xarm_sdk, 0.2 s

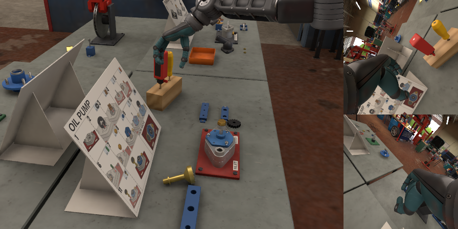R 441 -417 388, 1 -1 -100, 100 2 1, 13, tips 17 27 107, 17 67 108, 6 43 74, -10 41 66. L 512 283 239, 22 32 -92, -82 57 0, 60, tips 15 -10 124, 21 -84 125, 4 -84 125, -12 -85 121. Base. Camera 713 1297 655, -17 -84 -52, -98 19 1
right.set_servo_cartesian([440.8, -417.2, 387.9, 179.7, 0.4, 90.9])
right.set_gripper_position(111)
right.move_thumb(17.2, 27.4, 106.6)
right.move_index(17.3, 66.5, 107.7)
right.move_middle(6.4, 43.3, 74.3)
right.move_ring(-9.9, 40.5, 65.9)
left.set_servo_cartesian([511.9, 282.8, 238.5, 179.9, 22.9, -124.6])
left.set_gripper_position(528)
left.move_thumb(15.0, -9.5, 124.2)
left.move_index(21.0, -84.0, 125.1)
left.move_middle(4.0, -84.4, 125.2)
left.move_ring(-12.1, -85.5, 121.5)
base.move(0.0, 0.0, 0.0)

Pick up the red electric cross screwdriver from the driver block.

right.set_servo_cartesian([440.9, -417.4, 388.0, 179.7, 0.3, 90.9])
left.set_servo_cartesian([519.6, 229.5, 249.4, 180.1, 14.7, -125.4])
left.set_gripper_position(529)
left.move_thumb(15.1, -9.3, 124.7)
left.move_index(21.1, -83.3, 125.1)
left.move_middle(4.0, -84.2, 125.2)
left.move_ring(-12.2, -85.3, 121.5)
